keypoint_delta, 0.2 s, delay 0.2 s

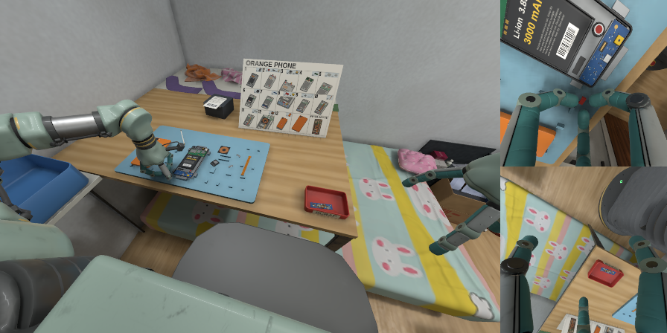R 377 303 141, 0 100 0, -97 0 26, 142, tips 0 -82 147, 71 41 147, -71 41 147. L -316 484 390, 0 100 0, 71 0 -70, 19, tips 0 18 133, 15 -8 132, -15 -9 132. Base. Camera 501, 0 75 66, 100 0 0

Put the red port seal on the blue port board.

R500500500 L500506500500499500499500500t500500500i500500501m500500500 B500500500
